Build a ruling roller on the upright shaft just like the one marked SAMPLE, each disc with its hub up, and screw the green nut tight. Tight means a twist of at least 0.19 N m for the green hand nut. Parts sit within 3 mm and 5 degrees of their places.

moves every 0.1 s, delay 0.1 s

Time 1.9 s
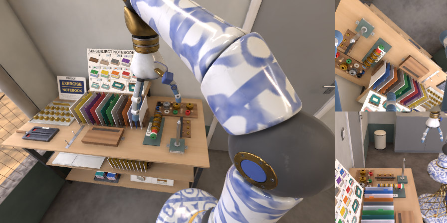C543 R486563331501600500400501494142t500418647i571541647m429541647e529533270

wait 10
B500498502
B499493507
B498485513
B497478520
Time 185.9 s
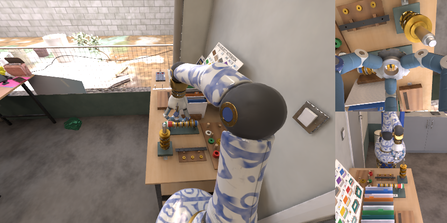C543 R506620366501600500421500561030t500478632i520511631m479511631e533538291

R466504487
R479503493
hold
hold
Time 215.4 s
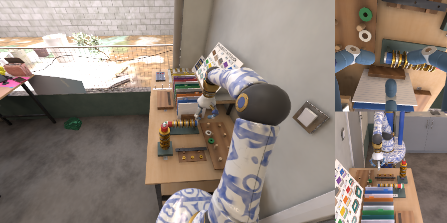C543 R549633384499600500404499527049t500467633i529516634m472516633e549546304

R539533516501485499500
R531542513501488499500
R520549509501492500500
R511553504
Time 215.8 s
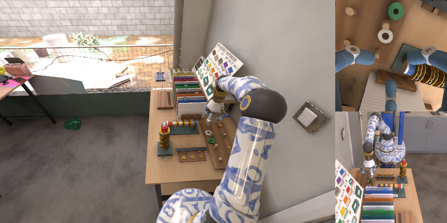C543 R564648390500600499400500507049t500467633i529516634m472516633e558555313

R504554501500499499500
R500549500
R498539500
R499525499
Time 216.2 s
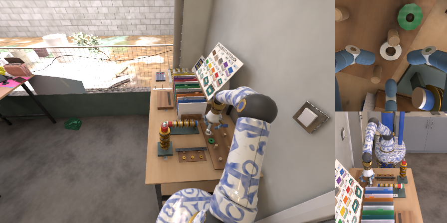C543 R566669390500600499400500505049t500467633i529516634m472516633e562564320

R499511499
R499502500501500500500
hold
hold
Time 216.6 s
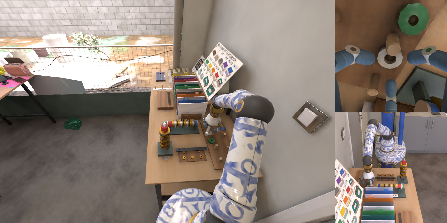C543 R566673390500600500400500505049t500467633i529516634m472516633e562567322

R501507501
R502513501
R502516501
R501514500
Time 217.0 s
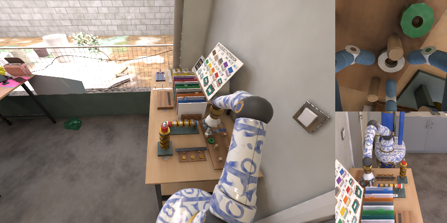C543 R566677391500600500400500505049t500467633i529516634m472516633e562568323

hold
R499503500
hold
R500500500i500501500
R500500500t500503499i497500499m503499499
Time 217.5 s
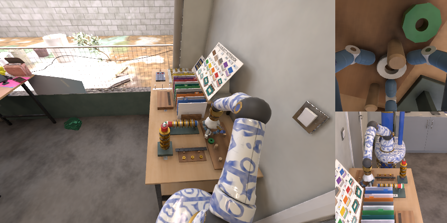C543 R566680391500600500400500505049t500467633i529516633m472516633e563570324

Rt500509499i493497499m507496499
Rt500501500i498499499m502499499
Rt500504498i494496497m506496497
Rt500509495i487492493m513493493
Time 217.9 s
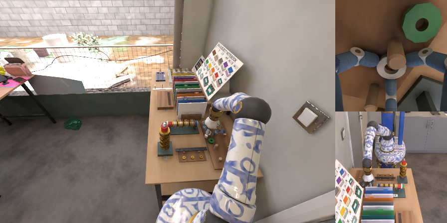C543 R566680391500600500400500505040t500472633i525514633m476514632e563570324

Rt500512495i486492493m514492493
hold
Rt500509497
hold
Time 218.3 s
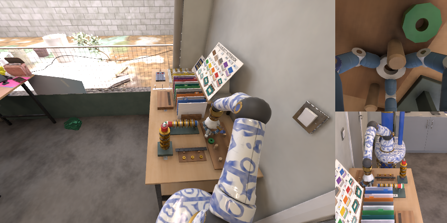C543 R566680391500600500400500505035t500475632i522513631m477512632e563570324

hold
Rt500508496
hold
R500499500
R500493501
R500483502500501500500
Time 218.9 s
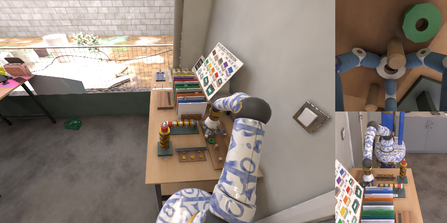C543 R566680391500600500400500505035t500475632i522513632m477512632e563570324

R500469501500503500500
R499458500500504500500
R495450498500505500500
R491448496500508500500
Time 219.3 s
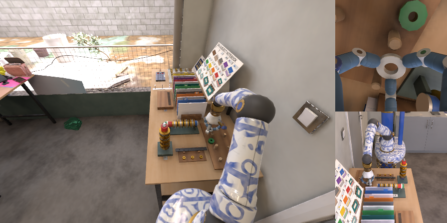C543 R566668391500600500400500509035t500475632i522513632m477512632e561564321

R484450493499511500500
R478453491499513501500
R471458489499515501500
R467463486499518500500m513494493
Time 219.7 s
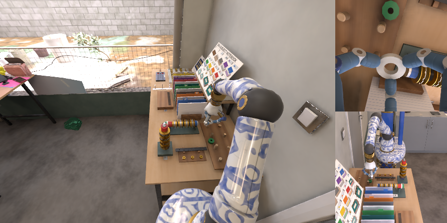C543 R560648389500600501403500523035t500475632i522513632m477512632e555554313

R464470485499519500500
R462475485499518500500
R461479484499518501500
R461480484499518501500
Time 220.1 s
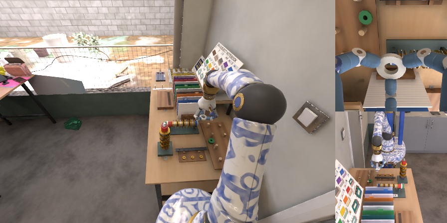C543 R546634383501600501412500547035t500475632i523513632m477512632e547546305

R461480484499518500500
R460481484499518500500
R457482483499518501500
R455484481499517501500
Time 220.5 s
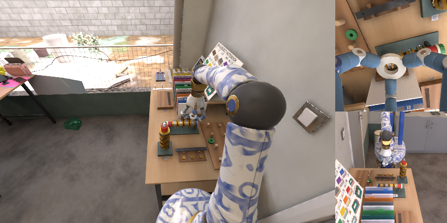C543 R529626376501600500427500569035t500475632i523513632m477512632e539541298

R452488480499514500500
R451492480500511500500
R452498480500508500500
R455501482499505501500
